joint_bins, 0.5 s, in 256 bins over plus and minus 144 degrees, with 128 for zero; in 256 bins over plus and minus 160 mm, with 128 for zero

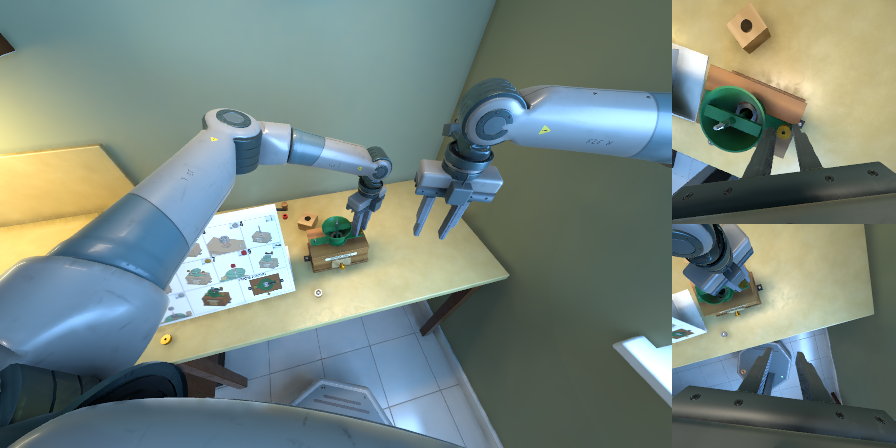R joints 102 37 -92 123 -79 89 -94, 488 -141 321, 0 0 -100, 0 -100 0, 44. L joints 90 10 -110 79 -86 75 -57, 639 20 117, -4 9 -100, 81 -58 -8, 31. Torso joints 809. Base. Camera 134 12 712, 65 11 -75, 17 -99 0

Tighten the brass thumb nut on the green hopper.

128 128 128 128 127 128 128 88 128 127 127 127 129 127 181 62 133 128 128 128
